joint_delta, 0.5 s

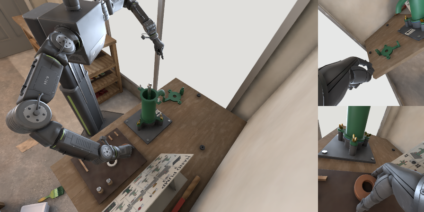R joints 43 81 -95 87 165 -25 -81, 362 -402 27, -14 31 -94, 91 41 0, 55, tips 12 -7 104, 13 83 106, 6 37 62, -9 34 55, -18 33 50. L joints 99 84 -121 127 58 -39 32, 429 285 203, 0 0 -100, -91 42 0, 0, tips 28 -65 80, 24 -89 104, 5 -34 54, -8 -31 49, -19 -32 46. Torso joints 799. Base. Camera 536 -730 839, -3 64 -77, 99 14 7

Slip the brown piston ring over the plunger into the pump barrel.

R487498512498500501497491t500506500i500498499m500500500r500500500l500500500 Lt500500500i501497498m500500500r500500500l501500501 B500500500
